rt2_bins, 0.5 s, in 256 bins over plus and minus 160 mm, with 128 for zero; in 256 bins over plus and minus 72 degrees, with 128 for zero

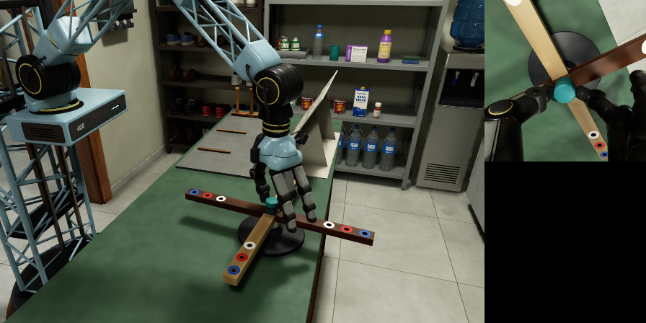R 798 -232 107, -1 1 -100, 75 -66 -1, 27, tips 0 -27 176, 30 100 175, 0 23 178, -30 99 175. Base. Camera 883 -958 574, -19 87 -45, 98 21 0

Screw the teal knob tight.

0 127 127 128 127 128 37 233 128 128 128 128 128 128 128 128 128 128 128 128 128 128 128
